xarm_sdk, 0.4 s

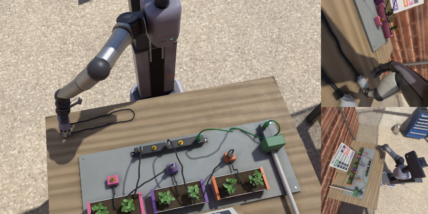R 324 -583 866, -2 -33 -94, 100 -4 0, 36, tips 13 15 104, 20 64 105, 6 64 105, -8 34 55. Base. Camera 997 -300 2263, -42 13 -90, 30 95 0
arm.set_servo_cartesian([323.8, -583.2, 866.1, -179.8, 19.5, 87.8])
arm.set_gripper_position(379)
arm.move_thumb(13.1, 15.0, 104.1)
arm.move_index(19.9, 63.6, 105.4)
arm.move_middle(5.8, 63.5, 105.4)
arm.move_ring(-8.1, 34.1, 55.4)
base.move(0.0, 0.0, 0.0)

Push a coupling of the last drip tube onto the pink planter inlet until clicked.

arm.set_servo_cartesian([324.2, -587.5, 835.1, -179.8, 19.4, 89.1])
arm.move_thumb(13.2, 14.7, 104.1)
arm.move_index(19.3, 63.7, 105.5)
arm.move_ring(-8.0, 34.1, 55.5)
base.move(0.1, 0.1, 0.0)
